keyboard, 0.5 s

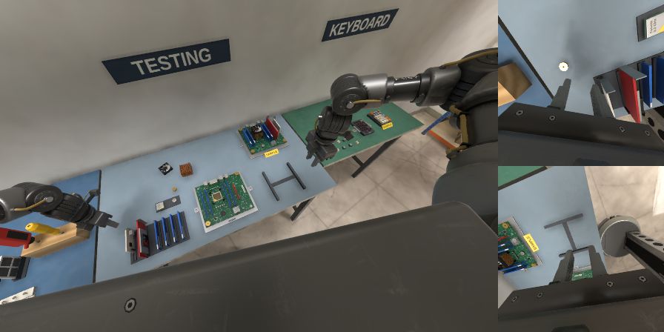R 252 544 382, 0 100 0, 33 0 -94, 28. L -586 720 178, 1 100 -1, 98 -1 -20, 38. Base. Camera 813, 0 84 55, 100 0 0

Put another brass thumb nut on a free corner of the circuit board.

L> a39 f50 w13 q4
